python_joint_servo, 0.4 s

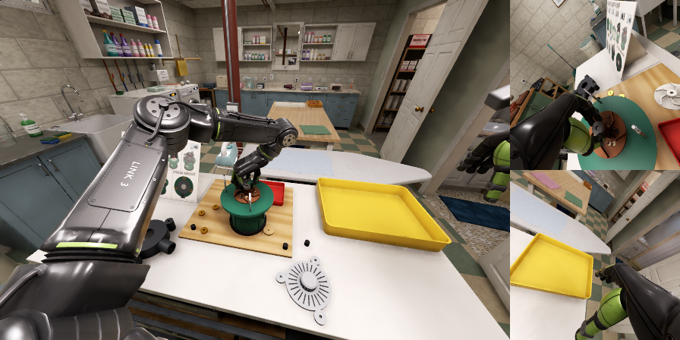R joints 119 44 -93 84 -96 81 -137, 578 -239 1209, -1 0 -100, 100 -4 -1, 96, tips 15 -12 123, 21 106 124, 4 106 125, -13 107 122, -28 104 102. L joints 118 27 -126 77 106 -111 158, 501 283 1057, 0 2 -100, 50 -86 -2, 20, tips 15 -28 124, 24 -63 125, 5 -63 125, -9 -42 56, -22 -42 51. Torso joints 434. Base. Camera 104 41 1424, 74 39 -55, 47 -88 0
right.servo_j([2.072, 0.762, -1.631, 1.466, -1.675, 1.419, -2.397])
right.gripper.move(0.096)
right.move_thumb(0.015, -0.012, 0.123)
right.move_index(0.021, 0.106, 0.124)
right.move_middle(0.004, 0.106, 0.125)
right.move_ring(-0.013, 0.107, 0.122)
right.move_little(-0.028, 0.104, 0.102)
left.servo_j([2.051, 0.469, -2.196, 1.348, 1.844, -1.932, 2.763])
left.gripper.move(0.020)
left.move_thumb(0.015, -0.028, 0.124)
left.move_index(0.024, -0.063, 0.125)
left.move_middle(0.005, -0.063, 0.125)
left.move_ring(-0.009, -0.042, 0.056)
left.move_little(-0.022, -0.042, 0.051)
torso.move(0.434)
base.move(0.000, 0.000, 0.000)

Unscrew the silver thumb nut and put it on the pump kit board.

right.servo_j([2.071, 0.761, -1.631, 1.464, -1.675, 1.419, -2.398])
left.servo_j([2.128, 0.593, -2.180, 1.664, 1.562, -1.766, 2.372])
left.gripper.move(0.033)
left.move_thumb(0.015, -0.022, 0.124)
left.move_index(0.024, -0.070, 0.125)
left.move_middle(0.006, -0.070, 0.125)
left.move_ring(-0.010, -0.042, 0.061)
left.move_little(-0.021, -0.040, 0.056)
